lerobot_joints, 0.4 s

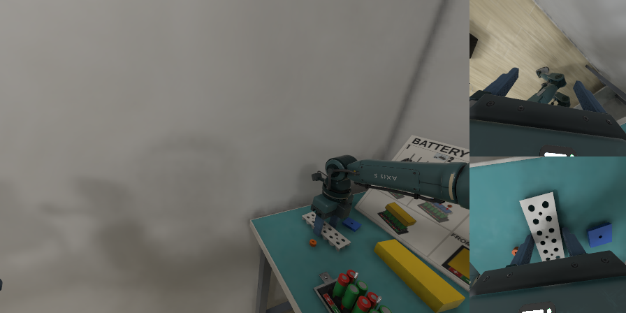R joints 103 18 -123 64 -65 71 -1, 581 -150 16, 0 0 -100, 63 -78 0, 56. L joints 82 135 -66 135 -73 100 -118, 141 469 141, 0 0 -100, 87 -50 0, 110. Torso joints 284. Base. Head 14 25. Camera 119 22 445, 88 22 -42, 24 -97 0
{"right_j1.pos": 103.0, "right_j2.pos": 18.1, "right_j3.pos": -123.2, "right_j4.pos": 63.9, "right_j5.pos": -65.1, "right_j6.pos": 70.7, "right_j7.pos": -1.2, "right_grip.pos": 51, "left_j1.pos": 82.5, "left_j2.pos": 135.2, "left_j3.pos": -65.9, "left_j4.pos": 134.8, "left_j5.pos": -72.9, "left_j6.pos": 99.5, "left_j7.pos": -117.8, "left_grip.pos": 100, "t1.pos": 284.0, "forward.pos": 0.0, "left.pos": 0.0, "turn_left.pos": 0.0, "pan.pos": 14.0, "tilt.pos": 24.8}

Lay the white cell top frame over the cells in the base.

{"right_j1.pos": 103.0, "right_j2.pos": 18.1, "right_j3.pos": -123.2, "right_j4.pos": 63.9, "right_j5.pos": -65.0, "right_j6.pos": 70.7, "right_j7.pos": -1.2, "right_grip.pos": 36, "left_j1.pos": 82.5, "left_j2.pos": 135.2, "left_j3.pos": -65.9, "left_j4.pos": 134.8, "left_j5.pos": -72.9, "left_j6.pos": 99.5, "left_j7.pos": -117.8, "left_grip.pos": 100, "t1.pos": 284.0, "forward.pos": -0.2, "left.pos": 0.0, "turn_left.pos": 0.0, "pan.pos": 14.0, "tilt.pos": 24.8}
